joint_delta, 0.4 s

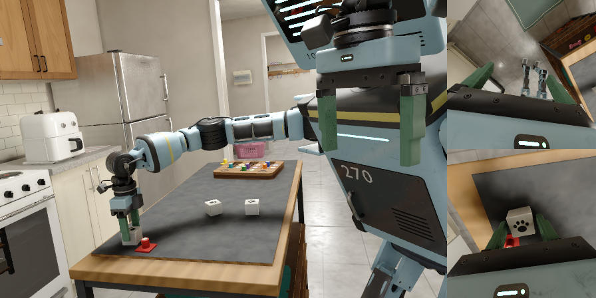R joints 115 41 -99 53 -85 82 46, 637 -414 882, 0 -1 -100, -55 -83 1, 60. L joints -8 132 62 105 128 -98 50, 421 264 1188, 0 0 -100, 0 -100 0, 110. Torso joints 410. Base. Camera 734 556 1275, -39 -90 -18, -91 41 -10

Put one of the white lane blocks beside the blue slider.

R502500500501500502501478 B500500500
